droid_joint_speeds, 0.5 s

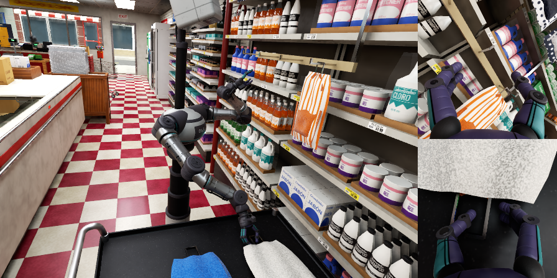R joints 61 22 99 40 26 48 -12, 524 -271 864, 59 -38 -71, -54 -84 0, 28, tips 0 -20 96, 8 19 96, -8 19 96. L joints 89 22 139 132 -50 115 -26, 264 223 1425, 50 71 50, 16 -64 75, 60, tips 0 36 96, 8 -35 97, -8 -35 97. Torso joints 405. Camera 648 -1001 1560, -40 84 -37, 88 46 8

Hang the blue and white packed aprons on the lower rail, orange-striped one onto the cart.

[0.02, 0.05, 0.00, 0.11, 0.00, 0.06, 0.01, 0.77, 0.000, 0.009, 0.000, 0.000, -0.008, 0.000, 0.000, -0.007, 0.000, 0.00, 0.00, 0.00, 0.01, 0.00, 0.00, -0.01, 0.28, 0.000, 0.000, 0.000, 0.000, 0.000, 0.000, 0.000, 0.000, 0.000, 0.000]
